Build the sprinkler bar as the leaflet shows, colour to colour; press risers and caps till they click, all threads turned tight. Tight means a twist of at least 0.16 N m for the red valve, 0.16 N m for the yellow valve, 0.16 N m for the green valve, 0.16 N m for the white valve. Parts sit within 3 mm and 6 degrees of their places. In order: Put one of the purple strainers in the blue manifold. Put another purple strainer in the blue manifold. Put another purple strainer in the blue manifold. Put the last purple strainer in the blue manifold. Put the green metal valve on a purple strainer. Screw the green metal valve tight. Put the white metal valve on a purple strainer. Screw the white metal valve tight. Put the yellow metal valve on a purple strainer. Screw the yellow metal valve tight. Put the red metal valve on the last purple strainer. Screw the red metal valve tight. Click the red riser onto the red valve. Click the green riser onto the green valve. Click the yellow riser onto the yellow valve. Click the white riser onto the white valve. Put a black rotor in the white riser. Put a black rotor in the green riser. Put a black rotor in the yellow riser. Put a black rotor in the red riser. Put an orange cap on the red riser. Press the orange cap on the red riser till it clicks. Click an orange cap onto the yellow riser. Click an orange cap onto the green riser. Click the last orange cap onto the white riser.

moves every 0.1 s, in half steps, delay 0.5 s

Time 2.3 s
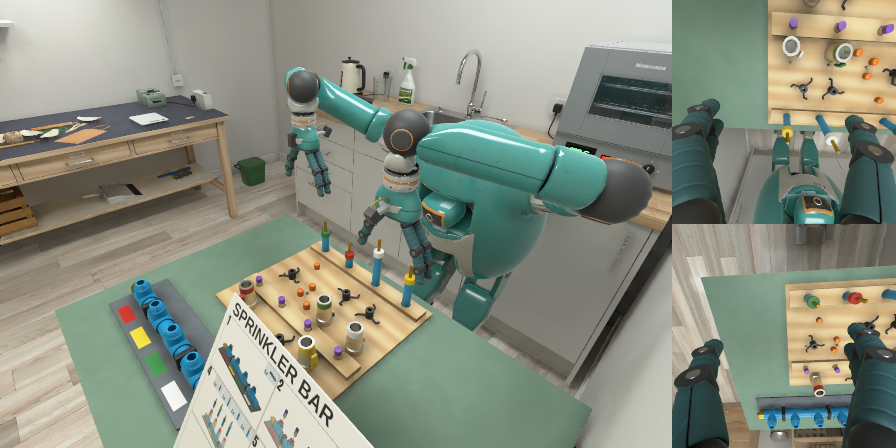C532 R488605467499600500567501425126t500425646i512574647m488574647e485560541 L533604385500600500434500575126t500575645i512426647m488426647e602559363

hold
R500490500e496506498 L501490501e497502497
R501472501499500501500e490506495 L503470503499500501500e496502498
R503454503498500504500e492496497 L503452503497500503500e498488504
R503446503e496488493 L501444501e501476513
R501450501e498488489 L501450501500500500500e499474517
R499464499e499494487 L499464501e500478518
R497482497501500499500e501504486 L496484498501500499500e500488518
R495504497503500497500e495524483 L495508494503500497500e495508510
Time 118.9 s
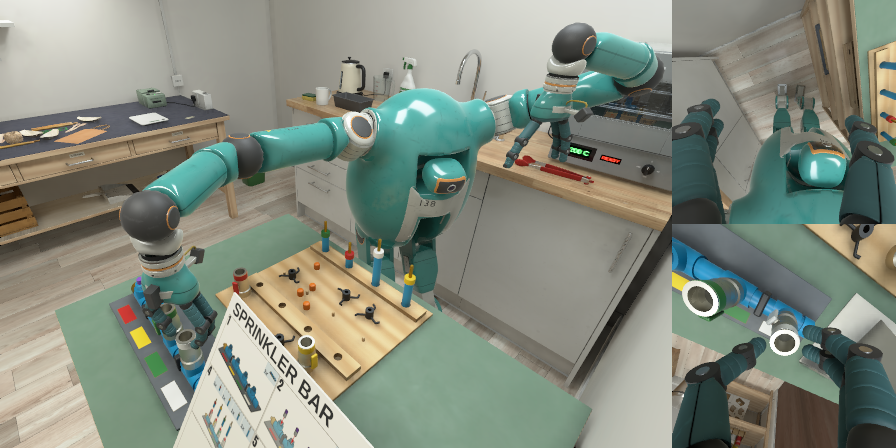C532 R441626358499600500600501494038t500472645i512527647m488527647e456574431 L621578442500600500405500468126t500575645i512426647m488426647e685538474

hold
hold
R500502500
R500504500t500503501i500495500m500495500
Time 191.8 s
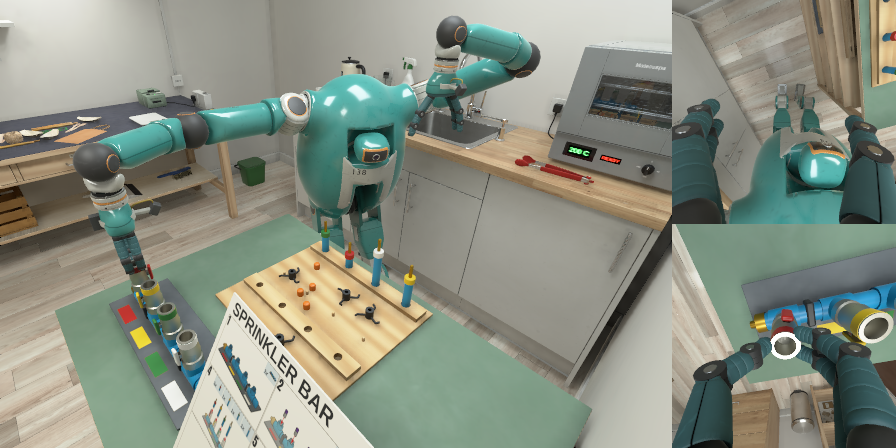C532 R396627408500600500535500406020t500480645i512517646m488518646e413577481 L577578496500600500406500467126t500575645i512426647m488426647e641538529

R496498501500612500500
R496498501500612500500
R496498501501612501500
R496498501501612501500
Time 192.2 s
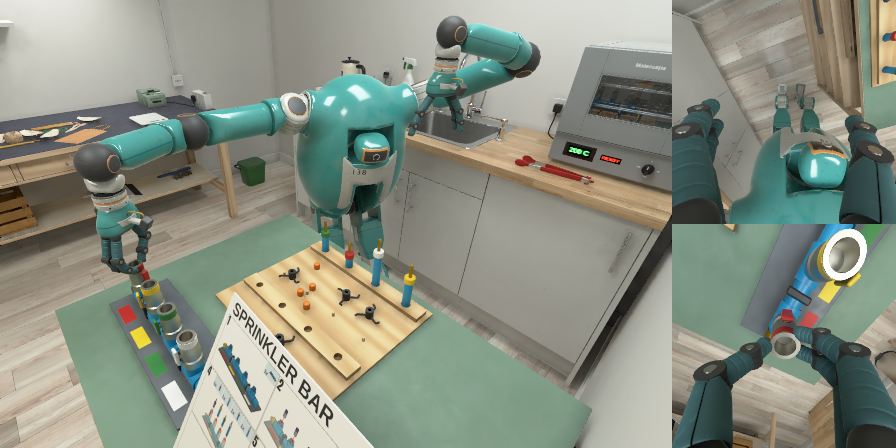C532 R396628408500600501454501411020t500480645i512517646m488518646e413576480 L577578495500600500406500467126t500575645i512426647m488426647e641538528

R496498501500610500500
R497498503500610500500
R497498503501608499500
R497498503501594499500
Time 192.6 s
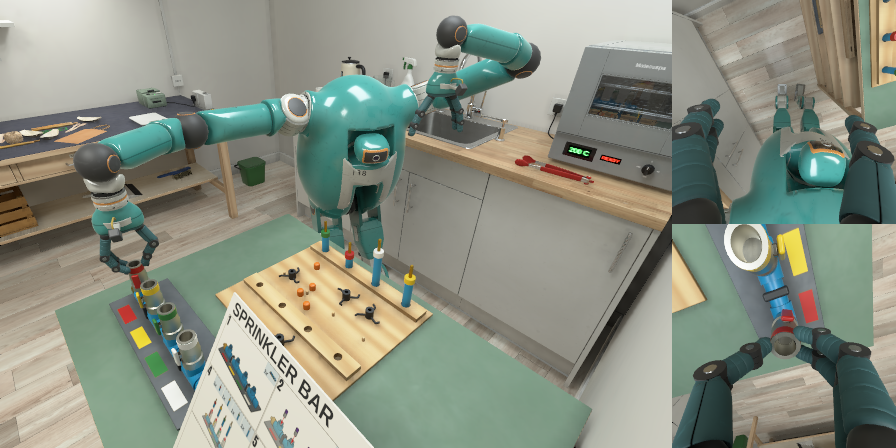C532 R396628408500600500403500476020t500480645i512517646m488518646e413577481 L577578495500600500406500467126t500575645i512426647m488426647e641538528

R498498504500576500500
R501498507500544500500m500470485
Ri500478489m500469485
R505496506501506499500
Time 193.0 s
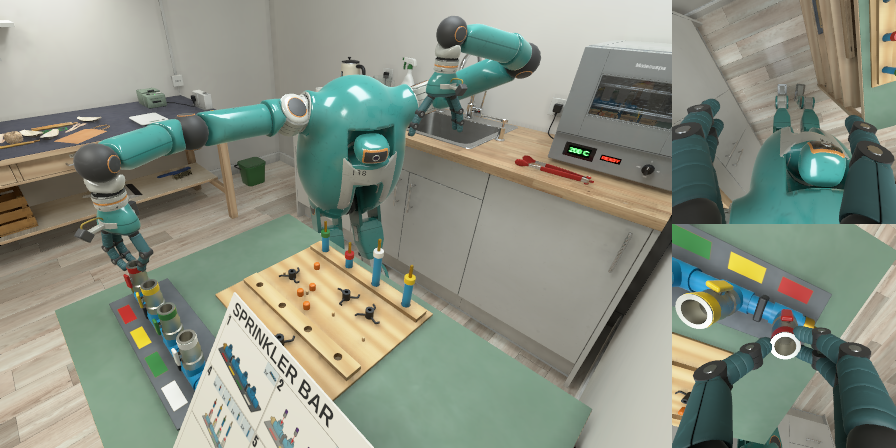C532 R396628408500600500417500555021t500480645i512517646m488519646e413577480 L577578495500600500406500467126t500575645i512426647m488426647e641538528

hold
hold
Rt500527487i500484493m500475490
R504494504t500510497i500495498m500491498
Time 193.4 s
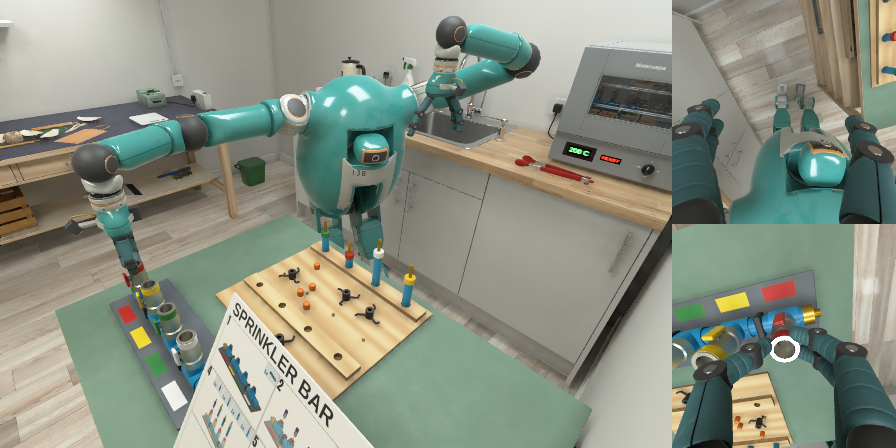C532 R395628407500600499449500586019t500480645i512513645m488520646e413578481 L577578495500600501406500467126t500575645i512426647m488426647e641538528

Rt500499500i500501500m500501500
Rt500498500i500502500m500502500
R504496504t500497500i500503500m500503500
R503498503500500500500t500497499i500503499m500504499
Rt500492500i500512500m500506500
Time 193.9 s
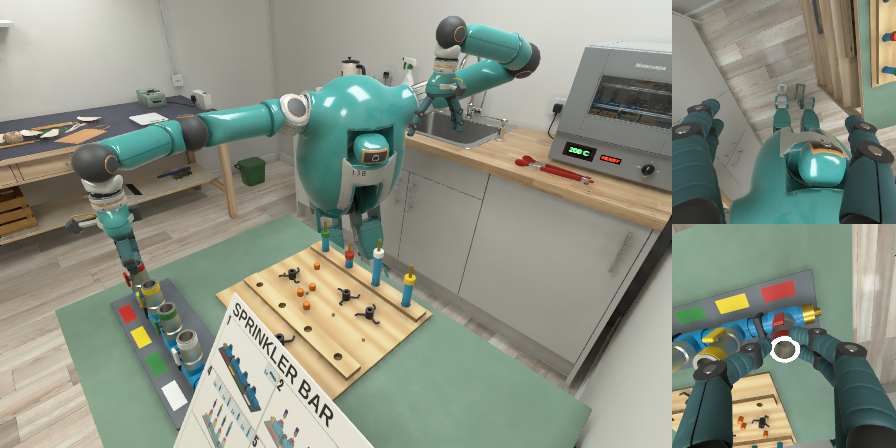C532 R395628407500600500449500586020t500480645i512513646m488521647e413578480 L577578495500600501406500467126t500575645i512426647m488426647e641538528

Rt500492500i500514500
Rt500496500i500510500
R501494501i500503500
R508476503500498500500t500501500e497480505
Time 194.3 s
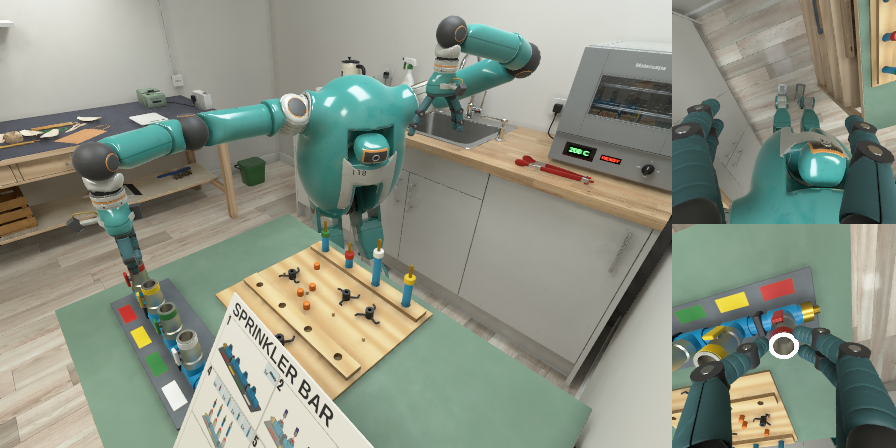C532 R396627408500600500450500587028t500475645i512518646m488524647e413577481 L577578496500600500406500467126t500575645i512426647m488426647e641538528

R524462506500492500500t500504501i500496501m500497500e494476511
R556468512500480500500
R585484521501470501500t500505499i500496500m500495499
R596492527501466501500t500516495i500488497m500487497
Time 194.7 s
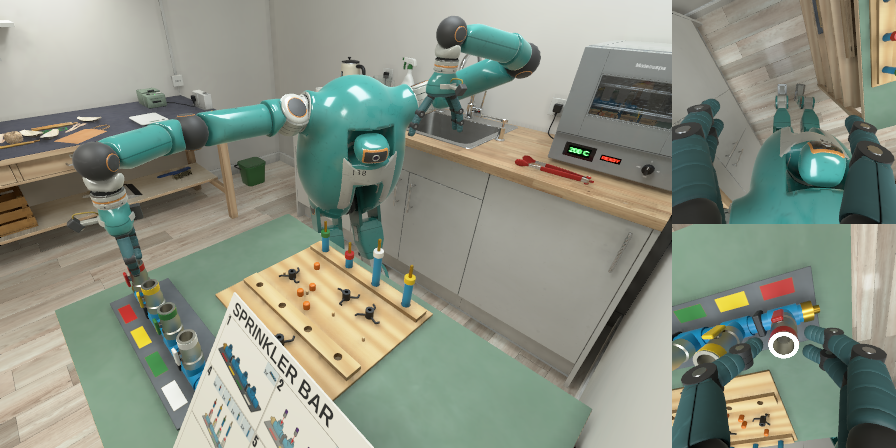C532 R396627408500600500450500587042t500469645i512529646m488528647e412577481 L577578495500600500406500467126t500575645i512426647m488426647e641538528

R599494527501466499500t500501500i500499500m500499500
R600498526501466499500m500503501
R599500525503466500500
R598500526503468500500
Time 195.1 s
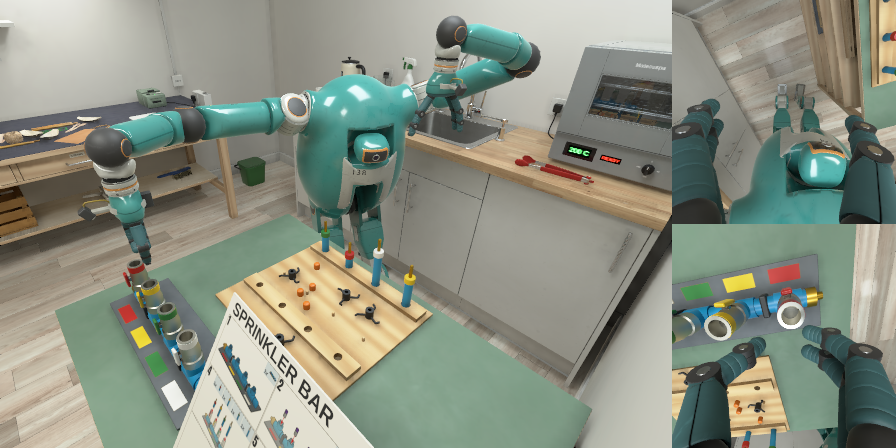C532 R408620411499600500438500579035t500473646i512526647m488525647e409573485 L577578495500600500406500467126t500575645i512426647m488426647e641538528

R599502525501468499500
R599504525500466500500
R598504526500466500500e517512477
R598504526503466500500
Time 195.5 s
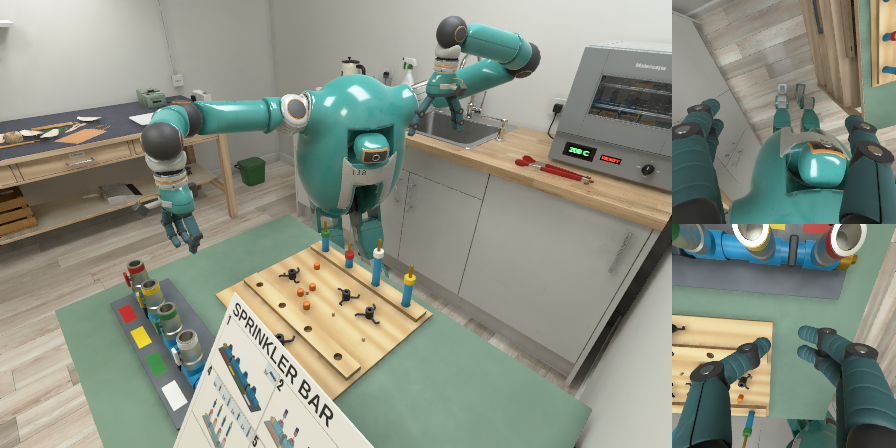C532 R429620417498600501420498560031t500475645i512524647m488524647e408571488 L577578495500600500406500467126t500575645i512426647m488426647e641538528

R599506525503466500500
R599510525500466500500
R599508525500466500500e538510461
R599510527501466501500e544504459
